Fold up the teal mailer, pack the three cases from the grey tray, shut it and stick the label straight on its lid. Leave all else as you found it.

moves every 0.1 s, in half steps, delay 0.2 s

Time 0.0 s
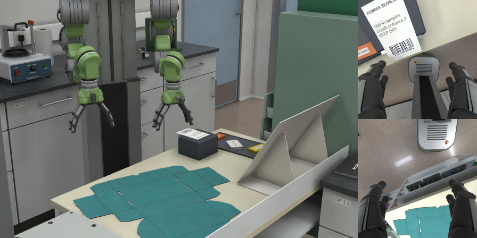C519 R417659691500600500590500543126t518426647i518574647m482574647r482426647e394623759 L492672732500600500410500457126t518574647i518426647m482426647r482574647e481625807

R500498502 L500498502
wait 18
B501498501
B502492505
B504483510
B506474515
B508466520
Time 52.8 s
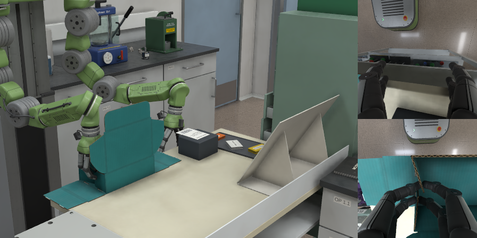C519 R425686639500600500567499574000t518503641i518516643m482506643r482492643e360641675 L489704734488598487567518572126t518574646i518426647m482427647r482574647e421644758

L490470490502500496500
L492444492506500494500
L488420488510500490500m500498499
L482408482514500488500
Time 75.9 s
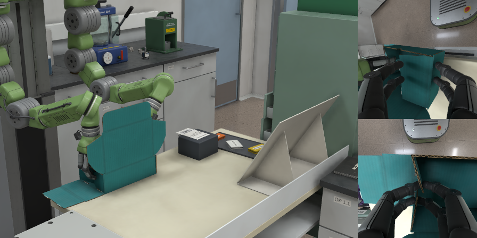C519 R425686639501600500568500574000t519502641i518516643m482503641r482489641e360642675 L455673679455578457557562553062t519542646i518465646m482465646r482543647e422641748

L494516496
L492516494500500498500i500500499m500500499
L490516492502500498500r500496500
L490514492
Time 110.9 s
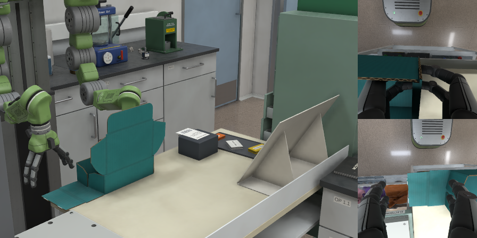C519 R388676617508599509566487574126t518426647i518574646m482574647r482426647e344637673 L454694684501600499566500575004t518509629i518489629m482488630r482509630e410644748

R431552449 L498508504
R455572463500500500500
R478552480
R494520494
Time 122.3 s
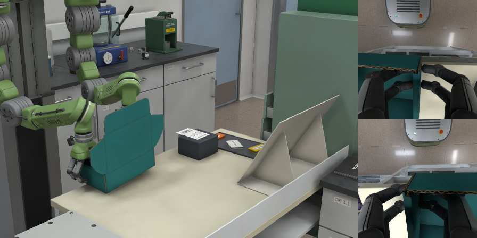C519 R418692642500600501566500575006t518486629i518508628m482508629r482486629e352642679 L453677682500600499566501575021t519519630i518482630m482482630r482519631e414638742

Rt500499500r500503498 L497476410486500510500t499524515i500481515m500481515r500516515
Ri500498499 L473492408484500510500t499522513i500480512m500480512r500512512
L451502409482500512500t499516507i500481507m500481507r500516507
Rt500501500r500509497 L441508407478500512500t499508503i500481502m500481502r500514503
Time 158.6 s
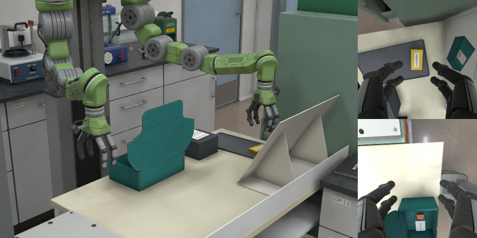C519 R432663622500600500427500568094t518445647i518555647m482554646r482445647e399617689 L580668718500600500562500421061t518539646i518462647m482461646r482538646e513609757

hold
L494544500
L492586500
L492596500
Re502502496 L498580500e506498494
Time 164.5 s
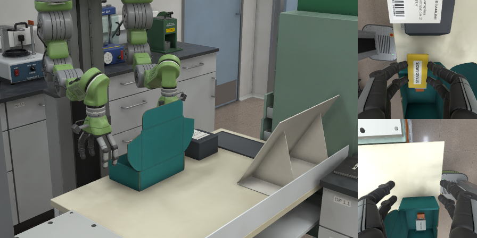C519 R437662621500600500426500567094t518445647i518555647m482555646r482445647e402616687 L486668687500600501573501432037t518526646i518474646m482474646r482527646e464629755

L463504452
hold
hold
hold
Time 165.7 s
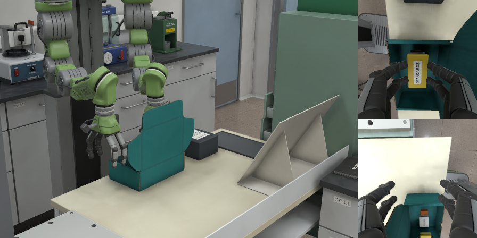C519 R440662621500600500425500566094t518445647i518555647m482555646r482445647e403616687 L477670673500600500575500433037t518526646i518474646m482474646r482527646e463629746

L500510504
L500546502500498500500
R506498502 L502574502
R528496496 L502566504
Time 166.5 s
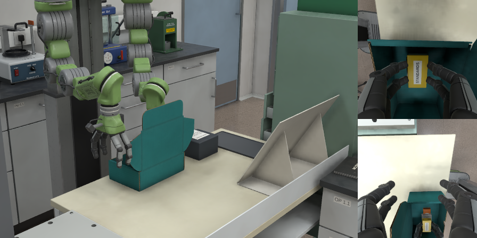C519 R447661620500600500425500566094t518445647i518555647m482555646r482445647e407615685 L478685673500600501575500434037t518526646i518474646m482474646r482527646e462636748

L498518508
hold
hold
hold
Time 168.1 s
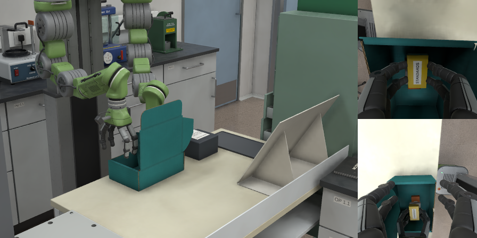C519 R451664645500600500425500566094t518445647i518555647m482555646r482449647e403621701 L478686672500600499575499434036t518526646i518474646m482474646r482527646e462636747

R552498481r500496500
R536498484r500494500
R520498492r500493499
Rr500491499
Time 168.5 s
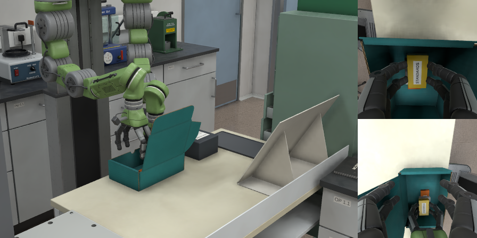C519 R462664643500600500425500566094t518445647i518555647m482555646r482452647e411619695 L478686672500600499575499434036t518526646i518474646m482474646r482527646e462636747

Rr500490499
Rt500498500r500489499
R496500502r500488498
R472500516r500487498
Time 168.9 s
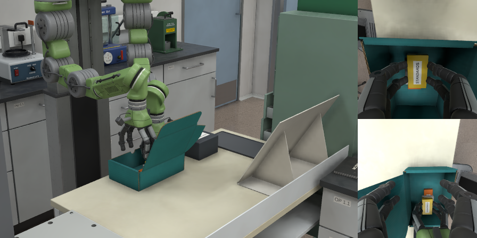C519 R464664642500600500425500566093t518446647i518555647m482555646r482451647e411619695 L478686672500600499575499434036t518526646i518474646m482474646r482527646e462636747

R444500529r500487498
R420500527t500501500r500490498 L500512508
R406500519r500495499 L500508508
R406500511r500498500 L500504508
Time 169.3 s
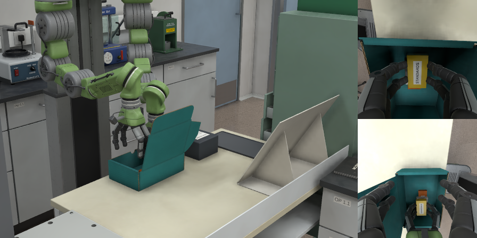C519 R454664646501600499424501565095t518445647i518555647m482555646r482439646e403622701 L478686673500600499575499434036t518526646i518474646m482474646r482527646e462636747

R418500505r500504501 L500500508
R450498503r500507501 L500498506
R480498504r500507501
Rr500505501
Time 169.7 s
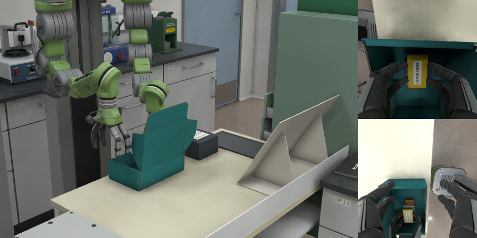C519 R438664647501600500424501566094t518446647i518555647m482555646r482440646e394622707 L478686673500600500575500434036t518526646i518474646m482474646r482527646e462636748

hold
hold
hold
hold
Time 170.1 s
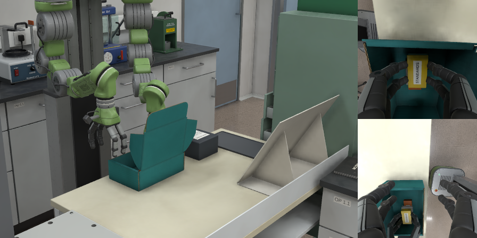C519 R437664647500600500425500566094t518446647i518555647m482555646r482445647e394622708 L478686673500600500575500434036t518526646i518473646m482474646r482527646e462636748

L498500504
hold
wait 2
R498502514500516500500t500504500i500495500m500494500r500504500 Lt500490497i500516496m500515496r500485496
R498506526498532498500 Lt500500501i500501500m500501500r500499500
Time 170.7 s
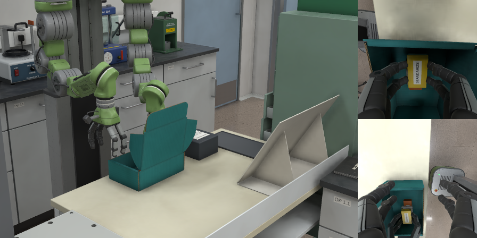C519 R437664647500600500425500566094t518446647i518555647m482555646r482445647e394622708 L477686673500600500575500434036t518526646i518474646m482474646r482527646e462636748

R496508532498538498500i500495500r500504500 L500498502t500501500i500499500m500499500r500501500
R498506532498538496500t500502500i500495500m500497500r500504500 L500494504t500501500i500499500m500499500r500501500
R498508530500538496500r500504500 L500480502t500502499i500498500m500498500r500501500
R500508530500538498500t500502500 L500460504t500502500i500498500m500498500r500502500
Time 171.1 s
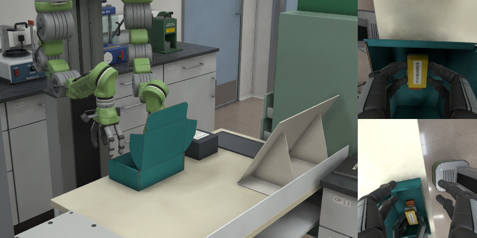C519 R437665653502600498444502583085t518449647i518550647m482549646r482449647e391626712 L477685673500600500575500434041t518528646i518471647m482472646r482529646e462636748

R506506526500538500500t500499500i500498500m500497500r500501500 L504432512t500509500i500491500m500490500r500509500
R512506522502538502500t500506500i500489500m500489500r500510500e500502506 L512416526t500514500i500486500m500486500r500514500e504484502
R516504520502538502500t500501500i500501500m500500501r500501500 L531426550500502500500t500518500i500482500m500482500r500518500
R516504520502538502500t500502500i500502500m500502500 L549448569t500518500i500481500m500481500r500519500
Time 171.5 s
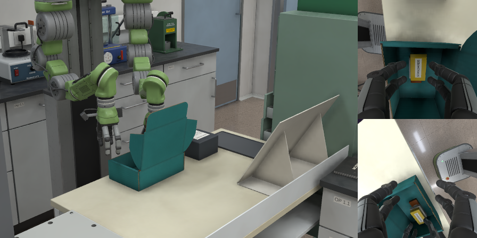C519 R438667658502600498470502595079t518451647i518546647m482545646r482453647e389628715 L479672676500600500575499434056t518536646i518464647m482464647r482536646e463633748

R516504520502538500500 L567466579
R514506520502538500500 L579480579t500507500r500508500
R514504518502536502500 L583486577
R516504518502536502500r500499500 L581488571
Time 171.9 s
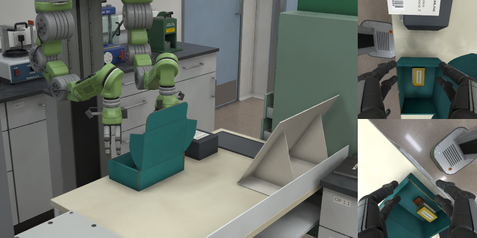C519 R441668662501600499499501600079t518453647i518547647m482547647r482453647e390630715 L492664691500600499575499433091t518554646i518446647m482446647r482553646e466629759

R518506520502538500500 L574488531
R520504518500538500500 L566490491
R520506518500538502500 L542492481
R520506518502538502500
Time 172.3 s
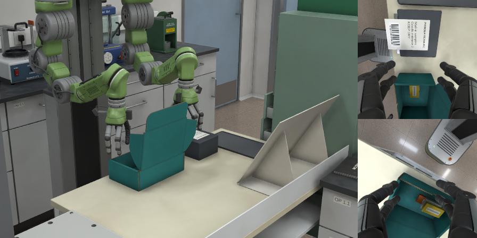C519 R445669666500600500527500596079t518453647i518547647m482547646r482453647e392632715 L508661698500600500575500433093t518555646i518446647m482446647r482554646e472626761

R520504520500538500500
R518504522500536500500
R518504522500536500500
R518504518500536500500
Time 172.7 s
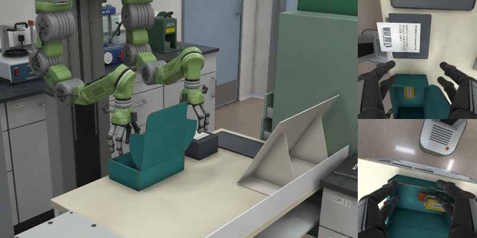C519 R450671669499600501553500585079t518453647i518547647m482547646r482453647e394634714 L510661697500600500575500433093t518555646i518446647m482446647r482554646e473625759

R512502510502522500500
hold
hold
R498498502
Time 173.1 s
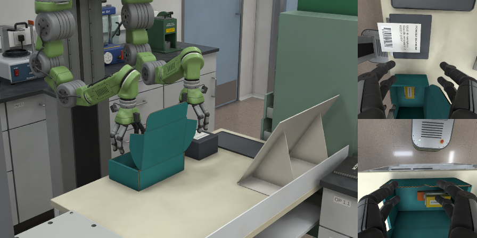C519 R453672672498600502567500575079t518453647i518547647m482547646r482453647e395635714 L510661697500600500575500433093t518555646i518446647m482446647r482554646e473625759

hold
hold
R500542500
R500584500e490540508 L502500498
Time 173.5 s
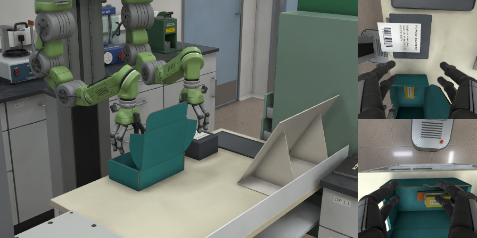C519 R452672672499600502566500575079t518453647i518547647m482547646r482453647e395635714 L510661697500600500575500433093t518555646i518446647m482446647r482554646e473625759

R500594500e486534510 L512498476e504498496
R500584502e492516506 L515496454e519478460
R498566502e494506506 L493500446e509476458
R498546502498500498500 L465504458e492486476
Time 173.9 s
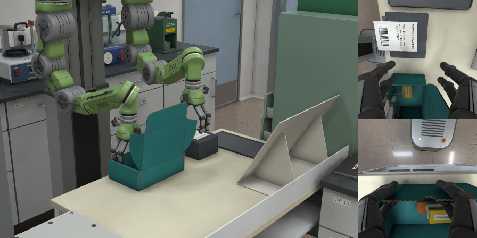C519 R453690672498600502566500575079t518453647i518547647m482547646r482453647e393643715 L512661692500600500575500433093t518555646i518446647m482446647r482554646e475623755

R496530504 L450508495e476502508
Re498508502 L448510529e469508538
Rm500500502e500508500 L451510543e467506550
Rm500500502r500502502e502524498 L451512541e467502550
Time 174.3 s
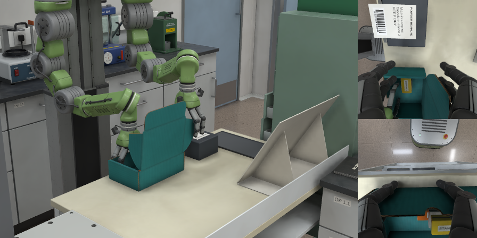C519 R454693671501600499566500575079t518453647i518547647m482548645r482451645e392643716 L503662690501600500575499434093t518555646i518446647m482446647r482555646e471622756

L450510531
Rm500500503r500503502 L450506517
L454502497r500493501
Rr500504503 L460500479r500491502
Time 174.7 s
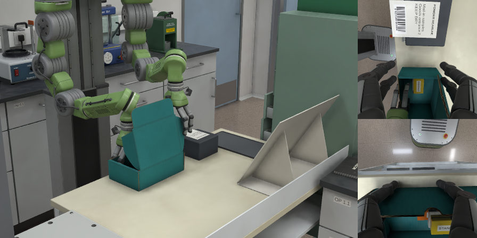C519 R454693671501600499566500575079t518453647i518547647m482547645r482451646e392645716 L492664697501600499575499434093t518555646i518446647m482446647r482561646e464623765

R492528502 L467498460r500490502
Rm500501502 L477500448r500491501
Rm500501502r500505502 L489500440
L499502436
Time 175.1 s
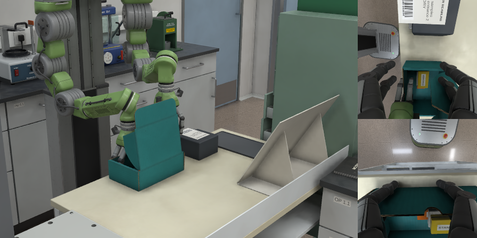C519 R454692671501600499566500575079t518453647i518547647m482547647r482451647e392645716 L486663690500600500575499434093t518555646i518446647m482446647r482553647e463623760

L513502432r500499500
Rm500501502 L523500436r500502500
Rr500505501 L529500446r500504500
L527500458r500506500
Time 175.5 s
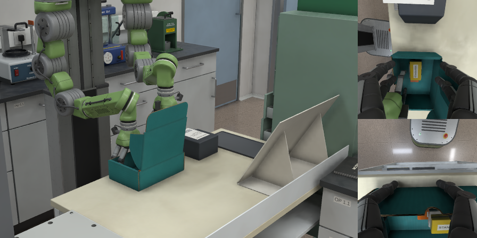C519 R453692671501600499566500575079t518453647i518547647m482548647r482452647e392645716 L487664677500600500575500434093t518555646i518446647m482446647r482548647e466620748

L518500476r500507499
Rm500500501 Lr500509499
Lr500510498
L504500498r500511498
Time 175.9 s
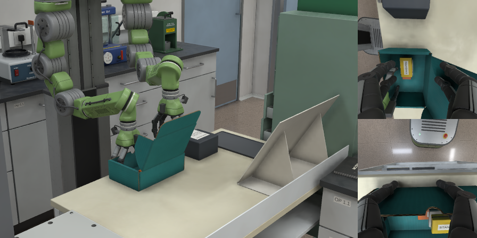C519 R453692671501600499566500575079t518453647i518547647m482548647r482452647e392645716 L491663672500600500575500433093t518554646i518446647m482446647r482548648e469619743

L502500502r500512498
L484502528r500513498
L467502558r500512498
Rm500499501 L463502581r500509498
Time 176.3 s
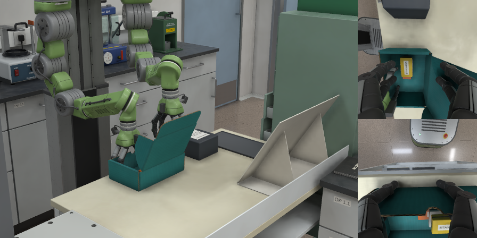C519 R453692671501600499566500575079t518453647i518547647m482549647r482452646e392645716 L489663674500600500574499433093t518555646i518446647m482446647r482555647e467620746

L471502590r500504499
Re500506500 L483502590r500501500e479500584
L491502580r500496501e483494574
Rm500499502 L497500548r500494501e491496542
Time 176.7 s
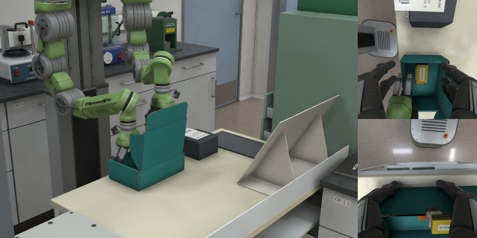C519 R453692671501600499566500575079t518453647i518547647m482548646r482452646e393645716 L483663692501600499575499433093t518555646i518446647m482446647r482562645e462623763

L498502516r500493501e496498514
Le500494502
hold
Rm500499501r500505502
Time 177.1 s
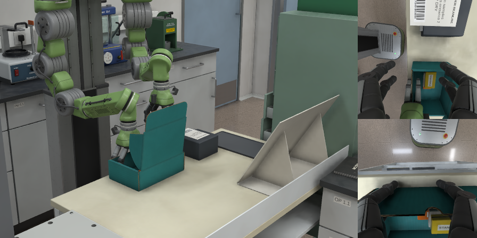C519 R453692671501600499566500575079t518453647i518547647m482548647r482452646e392645716 L482663699500600499575499433093t518555646i518446647m482446647r482556646e460623769

hold
hold
L502502498
L504504496
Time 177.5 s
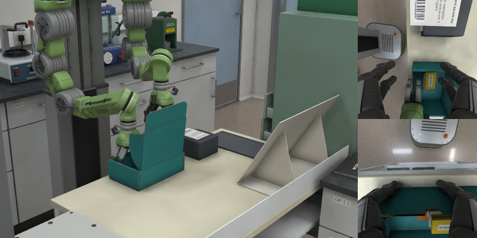C519 R453692671501600499566500575079t518453647i518547647m482548646r482452646e392645716 L482663699500600500575500433093t518555646i518446647m482446647r482555646e460623769

Rm500498502 L504504494
Rr500506502
hold
hold
